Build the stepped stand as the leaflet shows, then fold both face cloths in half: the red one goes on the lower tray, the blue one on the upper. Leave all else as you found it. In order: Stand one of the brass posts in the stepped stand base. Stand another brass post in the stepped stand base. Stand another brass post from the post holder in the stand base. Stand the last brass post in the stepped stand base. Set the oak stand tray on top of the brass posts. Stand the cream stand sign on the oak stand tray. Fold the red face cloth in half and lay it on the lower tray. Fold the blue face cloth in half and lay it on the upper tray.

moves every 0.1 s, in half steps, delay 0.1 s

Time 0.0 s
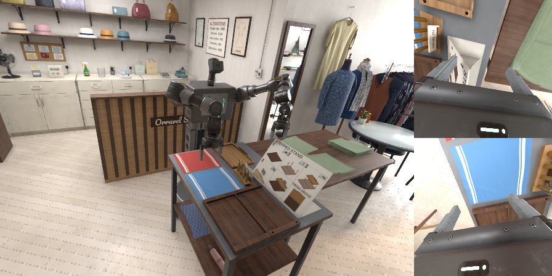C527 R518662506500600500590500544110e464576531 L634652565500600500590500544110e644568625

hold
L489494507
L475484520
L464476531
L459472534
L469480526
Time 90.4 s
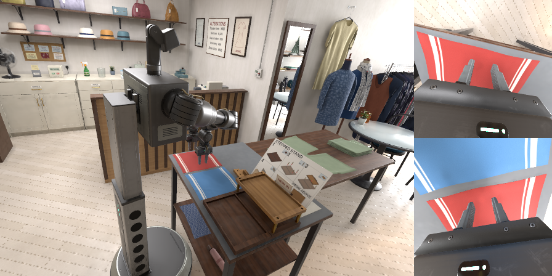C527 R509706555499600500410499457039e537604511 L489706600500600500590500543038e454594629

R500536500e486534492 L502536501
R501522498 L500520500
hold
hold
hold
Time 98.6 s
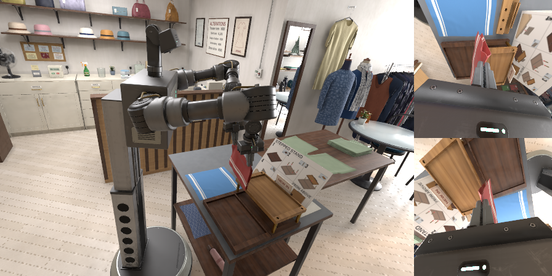C527 R563636453515599505404516477003e540544398 L551636502520597485596484523002e540547571

R552502401501478490500 L513500391491480487500e511502393
R551504405503478490500 L515504392491480487500e506506389
R550512408503480490500 L515514398491482487500e501516392
R540536426502482492500 L514536417495484488500
R528558448502488494500 L509558442497490491500
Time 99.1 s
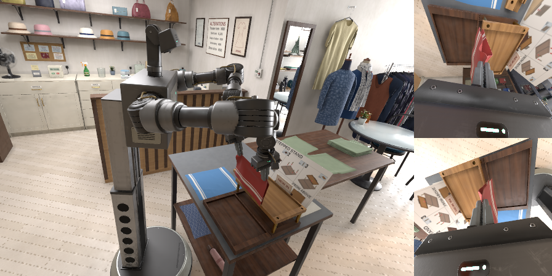C527 R575638431521597511411523461003e533547376 L555637476532593483589476539002e542548546

R514576475 L505576470
R506580493499498498500 L504582493499498498500
R501582504 L503584505
R500582506 L500584506e505564491
R499582502 L499584502e502560492
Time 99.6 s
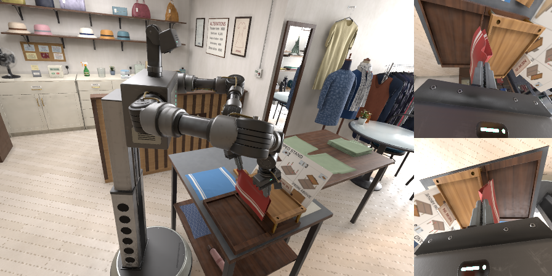C527 R578656426522597512413525457003e533559372 L556655471536592483587474543002e543562535

R498580499 L500582500
R499572498 L500576500
R500558500e505534510 L499560502
R499534502 L499536504
hold
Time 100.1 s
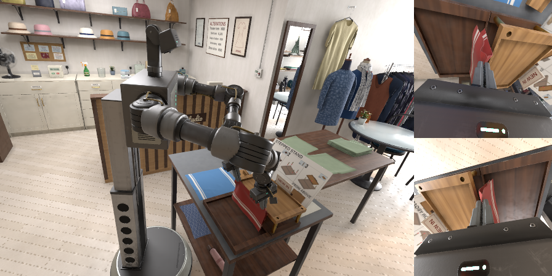C527 R578673426522597512413525457003e535571374 L556672470536592483587474542002e543576534

hold
hold
hold
hold
hold
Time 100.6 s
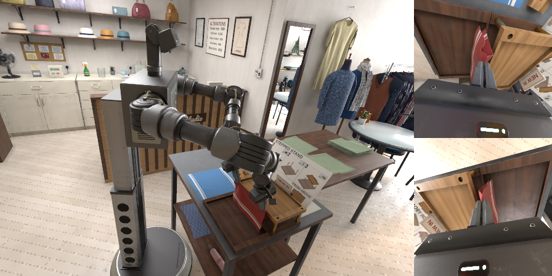C527 R577674426522597512413525457003e535572375 L556673470536592483587474542002e543577534

R487512496 L487514496
R474526488 L474526488
R461540482 L461540482
R460544480 L460542480
R456546479 L456546481
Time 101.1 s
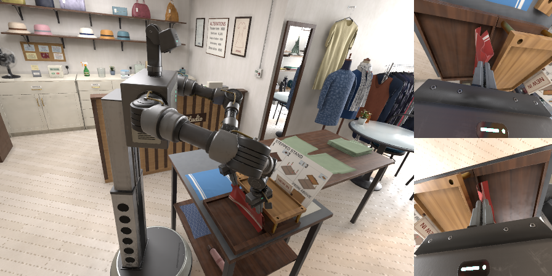C527 R573679424522597512413525457003e533574372 L551678468536592483587474542002e542581531

R456546481 L456546479
R456546481 L458546481e482560482
R458546481 L458544481e480562484
R458546481 L458544481e479564487
R458544481 L458544479e475564486
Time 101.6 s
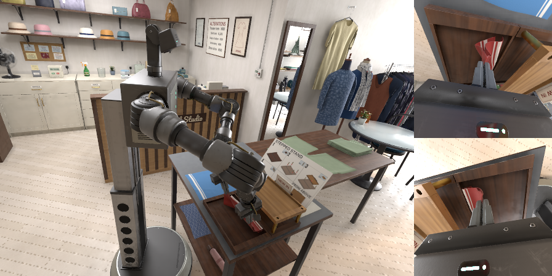C527 R563690419522597512413525457003e529582367 L541689463536592483587474542002e538593526

R456544481e467544471 L456546481e473562486
R456546479e465544471 L456546481e470562487
R458546479e468540476 L456546481e468562488
R458544479e476530482 L458544481e466566494
R461540482e477526485 L461540482e466560496
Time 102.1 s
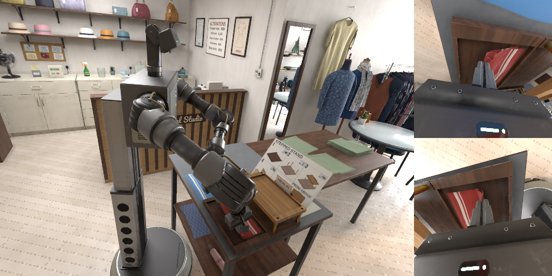C527 R552701414522597512413525457003e523591361 L531700458536592483587474542002e531608522

R467534486e481522488 L469534487e471546493
R479522492e488514492 L479522492
R490510497e495506496
Re499500498 L498500499
hold
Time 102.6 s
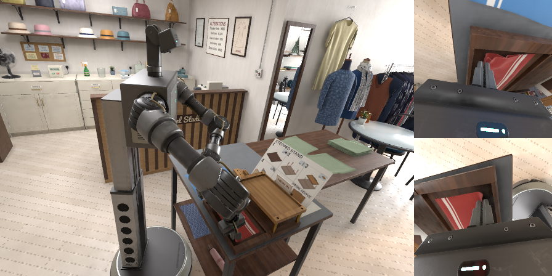C527 R547707412522597512413526457003e519596359 L525706456536592483587474542002e526617521

hold
hold
R500500500500500500518 L500500500500500500518
hold
hold
hold
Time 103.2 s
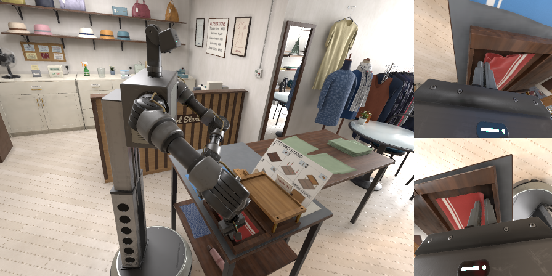C527 R547707412522597512413525457016e519596359 L525706456536592483587474542006e526617521

hold
hold
R498496499 L498496499
R496480499 L494480498
R493460496 L493462496
R492446498 L493448496
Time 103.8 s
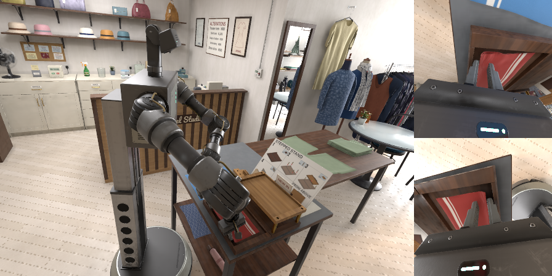C527 R547705412522597512413526457021e519595358 L525704456536592483587474542020e526617521

R495442503 L494444505
R498438529499500502500e521460508 L496438528501500504500e527454506
R496438557498500506504e546462536 L498438558504500507504e545422515
R494458592496500507500e568478574 L496458593507500511500e553412532
R492482612495500509507e578498602 L495484615509500513507e545438561
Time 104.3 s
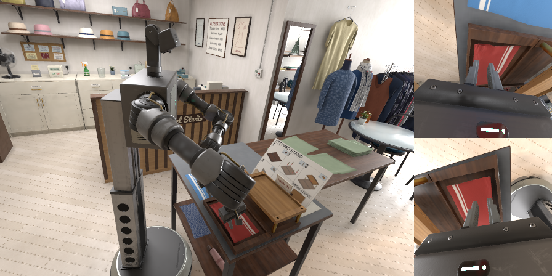C527 R545691418521597512413524457021e521587358 L523690462533593484588476542022e531608521

R489498622495500511500 L492502625508500515500e539456580
R489502622495502511500 L490506624508500517500e532464589
R489502622495502511500 L490506624508500517500e526470597
R488502619495502509505 L490504624508498517505
R488502619495500509500 L490504624508498517500
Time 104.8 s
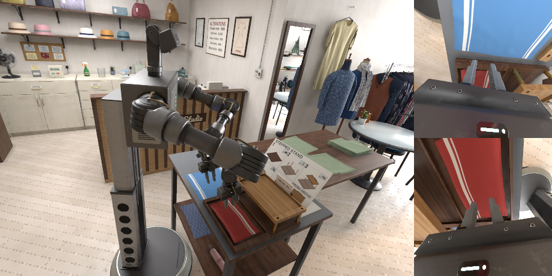C527 R543690446513599507411515457032e538588386 L521690490522597489590484541032e540597539

R487502621495500509503 L491504622508498515503
R489502622495500511500 L491506622508500515500
R489502622497502510500e510508630 L491504622508500515503e488484619
R490502620497502510500 L490504620508498517500e481478620
R489504616495500509504 L491506616508498517500
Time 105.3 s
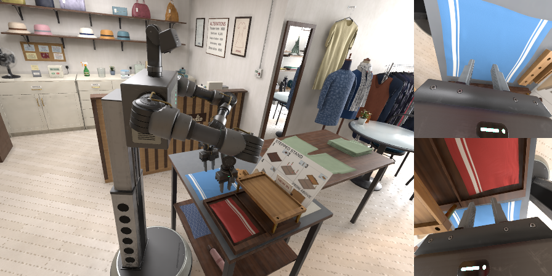C527 R540691475505600504410506458036e544591417 L519691520510599496591493541038e539594568

R490520603495500509500 L492522604506498514500
R491538587 L494540586505498510500
R494552555499500504500 L495552553504498507500
R497550524 L498550522
R499534502 L499532504
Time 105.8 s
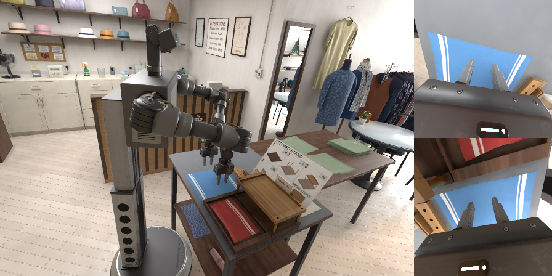C527 R538698495499600500409500457040e540597441 L517698540500600500591500542038e532595590

L501514498
hold
hold
hold
hold
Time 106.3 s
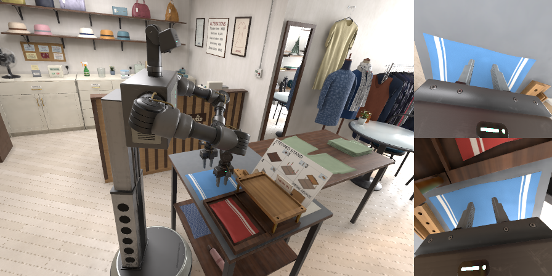C527 R538701495499600501410500457040e538600443 L517701540500600500591500542038e530598591

R505516497 L502516499
R507534496 L505532497
R507548496 L504546499
R507548498 L504548499e492528491
R504544499 L502544501e494524492
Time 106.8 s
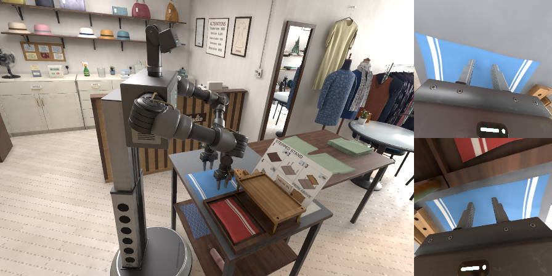C527 R539708495499600501410500457040e537603443 L518707540500600500591500542038e529602590

R502534501 L502534501
R498520499 L501520498
hold
hold
R500502500
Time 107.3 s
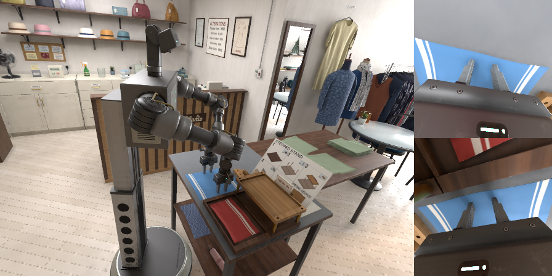C527 R539713495500600501410500457040e535608445 L518713540500600500591500542038e528606589

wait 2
L501502498
R500504500500500500492 L500504500498500499493
hold
R499504502500500500490 L498504501500500500490
R499504504 L497504503
R499504504502500501490 L499504504500500500490
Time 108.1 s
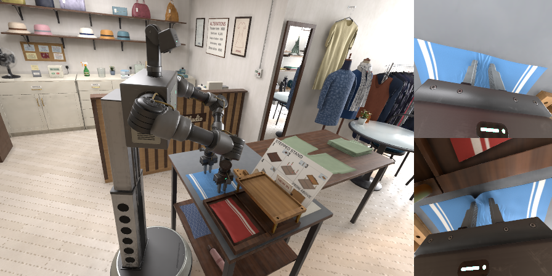C527 R539713495500600501410500457026e534608445 L518713540500600500591500542025e528606589

L498504506500500500490
R499504504500500500491 L498504506500500500494
R498504506
R498504506500500500495 L498504506500500500495
L498504508500500500495
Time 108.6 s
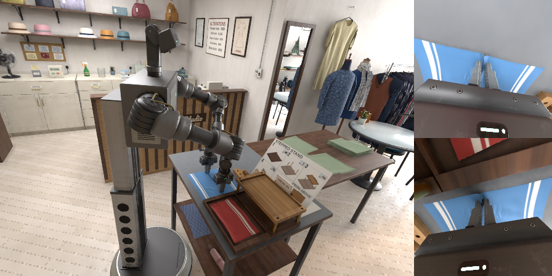C527 R539713495500600500410500457007e534608446 L518713540500600500591500542010e528606590

R498504506
R498504508 L498504508
L497504510
hold
hold
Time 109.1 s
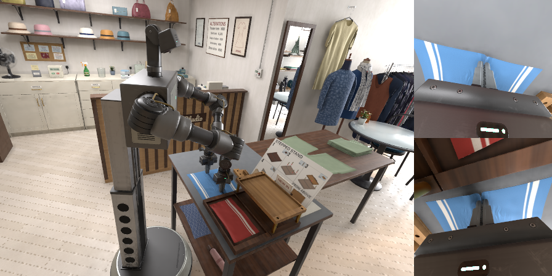C527 R539713496500600500410500457002e534608446 L518713541501600499591500542002e527606590

hold
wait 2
R496480505 L500482506
R496452507 L501456504
R499420502 L502422501
R500400500 L499400498e524430505
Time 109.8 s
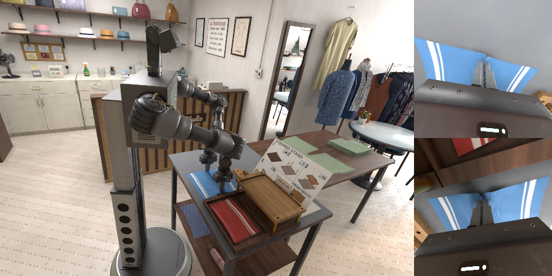C527 R538710497500600501410500457002e535606445 L518710542500600500591500542002e528604592

R501388496 L499386498e526418505
R499384498 L500384500e525410501
R501384498 L499386502e521408500
R500384500e521406494 L499386502
R500386500e516398501 L499386502
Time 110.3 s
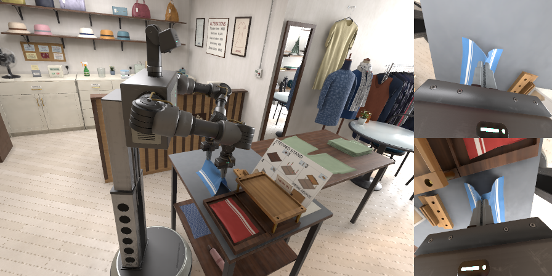C527 R538684496500600501410501457002e542589441 L518684541501600499591500542002e533585593

R501386498e512384501 L500386500
R501386498e505386497 L498386499
R501386496e499382496 L499386498
R503386497e491380495 L502386499
R513392491 L512392493e478376491
